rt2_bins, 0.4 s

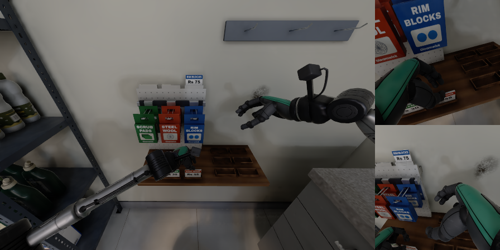R 547 -183 303, 20 69 -70, 98 -15 14, 60, tips 15 10 124, 23 85 125, 7 84 125, -10 40 66, -21 39 59. L 537 -20 88, 13 -47 -87, -99 -6 -12, 12, tips 15 -33 124, 23 -60 125, 6 -61 125, -10 -40 66, -22 -39 59. Base. Head 0 22. Camera 175 0 515, 84 0 -54, 0 -100 0

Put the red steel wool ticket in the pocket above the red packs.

0 128 128 128 128 128 128 96 128 128 128 128 128 128 128 128 128 128 128 128 128 128 128 128 128 125 128 128 128 222 128 128 128 128 128 128 128 128 128 128 128 128 128 128 128 128 128 128 128 128
